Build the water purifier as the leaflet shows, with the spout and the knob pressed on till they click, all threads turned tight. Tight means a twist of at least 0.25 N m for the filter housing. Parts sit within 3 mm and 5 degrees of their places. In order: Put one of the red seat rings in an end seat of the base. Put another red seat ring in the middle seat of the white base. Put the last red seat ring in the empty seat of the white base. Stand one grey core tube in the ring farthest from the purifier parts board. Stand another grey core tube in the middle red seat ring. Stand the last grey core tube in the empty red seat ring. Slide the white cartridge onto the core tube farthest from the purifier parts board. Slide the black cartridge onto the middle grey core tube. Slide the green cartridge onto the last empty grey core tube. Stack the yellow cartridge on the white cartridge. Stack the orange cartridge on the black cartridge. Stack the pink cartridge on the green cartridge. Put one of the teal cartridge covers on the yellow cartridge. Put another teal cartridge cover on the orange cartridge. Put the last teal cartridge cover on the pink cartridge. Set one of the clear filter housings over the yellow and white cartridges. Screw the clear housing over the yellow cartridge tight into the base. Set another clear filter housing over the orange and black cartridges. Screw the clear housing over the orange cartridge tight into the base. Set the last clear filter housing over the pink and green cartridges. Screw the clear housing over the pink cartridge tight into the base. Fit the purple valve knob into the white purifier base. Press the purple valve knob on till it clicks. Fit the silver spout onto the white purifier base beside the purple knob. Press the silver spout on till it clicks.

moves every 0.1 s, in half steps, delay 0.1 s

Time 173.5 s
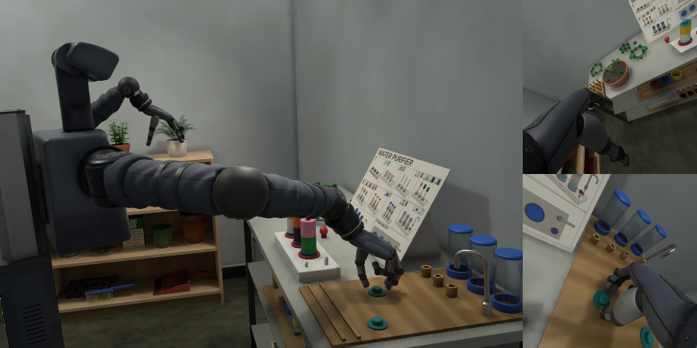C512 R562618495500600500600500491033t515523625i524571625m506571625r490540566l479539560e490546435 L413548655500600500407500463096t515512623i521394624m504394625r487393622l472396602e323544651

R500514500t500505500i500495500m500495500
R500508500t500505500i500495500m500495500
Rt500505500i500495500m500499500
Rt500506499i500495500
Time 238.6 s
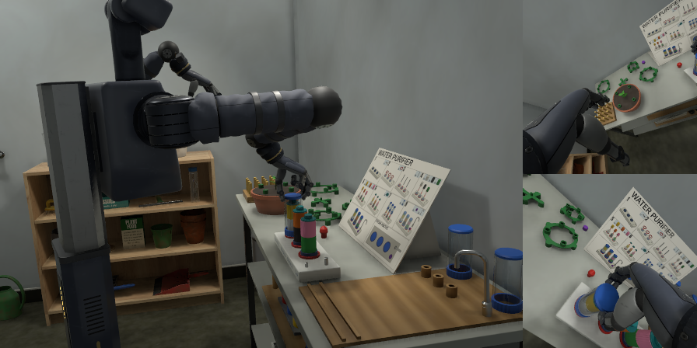C512 R521587585500600500598500521049t512515624i524578625m506578625r490543556l478542551e534517510 L448520661500600500406500465096t515512623i521394624m504394625r487393622l472396602e359516659

R498500504500554500500t511519498i498492499
R500500503499534499500t514518498
R500500500497514500500
Rt516518498m498489498
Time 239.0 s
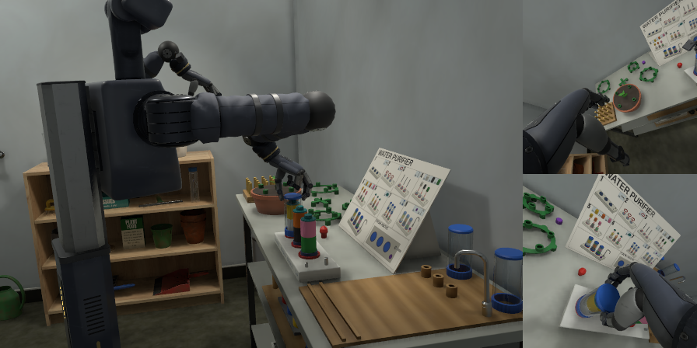C512 R521587586500600501600500493048t508515624i524578625m507579625r490543556l478542551e532519518 L448520661500600500406500465096t515512623i521394624m504394625r487393622l472396602e359515659

hold
Rt511513499i498494500m499492499
Rt503504500i499498500m500498500
R500500503500502500500t499499500i500501500m501501500
Rt500498500i500502500m501502500
R500500500500504500500t501497500i500503500m500503500
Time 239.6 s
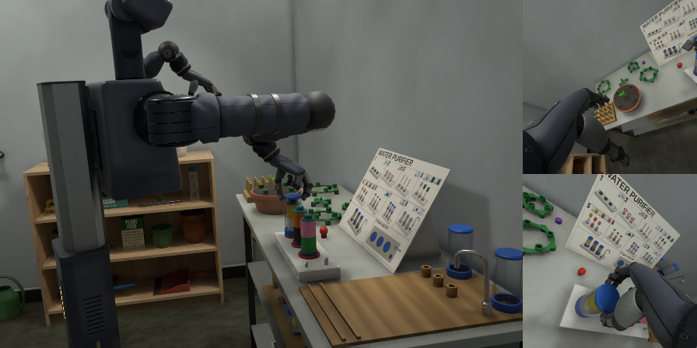C512 R521587586500600501600500493051t507514624i524579625m507581626r490543556l478542551e531519518 L448520661500600500406500465096t515512623i521394624m504394625r487393622l472396602e359515659

R500496500t501495500i500504500m500504500
R501488499t504487500i500512500m500512500r500499502l500500503
R503468497t505488501i500512500r500498506l501498505
R508450491t505492501m499507500r500498504l500499503
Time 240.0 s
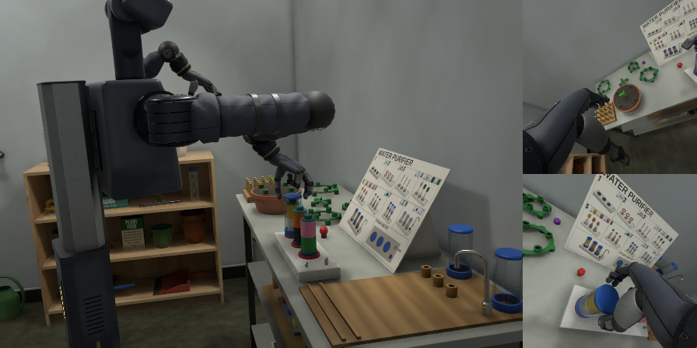C512 R521585586500600500600500491069t510505624i524588626m507589626r490543557l478542552e531519518 L448520661500600500406500465096t515512623i521394624m504394625r487393622l472396602e359515659

R524450473500498500500i499503500r500498506l501498505e511462464
R541464453500494500500t502500500r500499505
R559484434500492500500
R569500425500492500500l500500502
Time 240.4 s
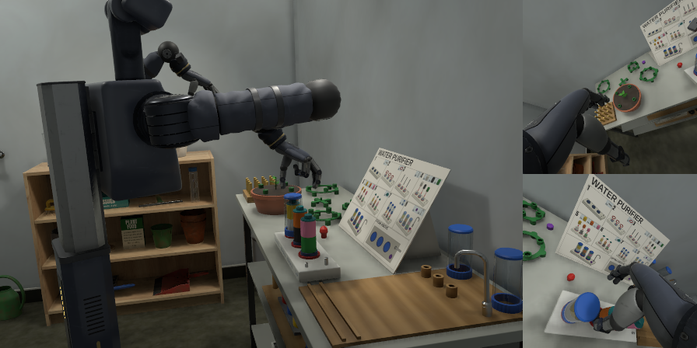C512 R527576579500600501600500494078t514500625i524593626m506593626r490540564l479539558e534513510 L448520661500600500406500465096t515512623i521394624m504394625r487393622l472396602e359516659

R574508421500492500500r500500501
R574508421500492500500r500500501e505496391
R573508419500492500500e496492396
R571508420500494500500
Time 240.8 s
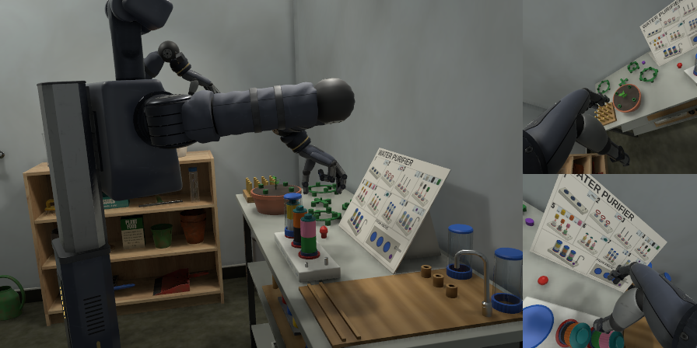C512 R543578562500600501600500500078t514500625i524593626m506593626r490540566l478539559e536513488 L449520661500600500406500465096t515512623i521394624m504394625r487393622l472396602e359516659

R572508422500492500500
R574510421499492499500
R574508421499492499500
R573508419500492500500e472502421
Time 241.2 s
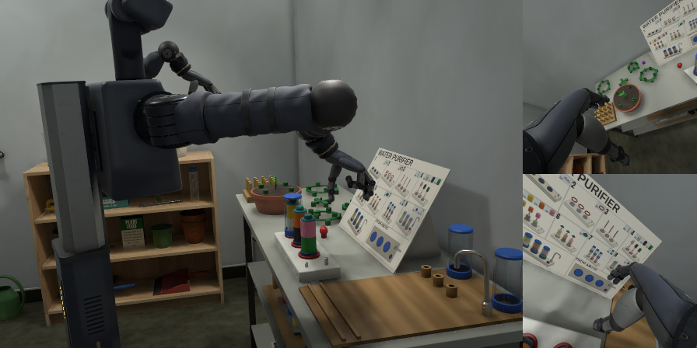C512 R556579547500600500600500505078t514500625i524593626m506593626r490540566l478539560e533513466 L448520661500600500406500465096t515512623i521394624m504394625r487393622l472396602e359516659

R573508419500492500500
R571508420500494500500
R572508422500494500500
R575506422501492499500
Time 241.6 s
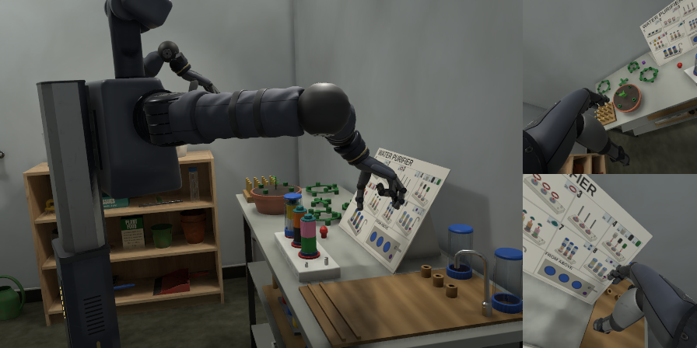C512 R572581530500600500599500510078t514500625i524593626m506593626r490540566l478539560e527515451 L448520661500600500406500465096t515512623i521394624m504394625r487393622l472396602e358515659

R574508421501492499500
R571508420500492500500e478500469
R571508420499492499500e483500475
R572506422499492499500e487504482
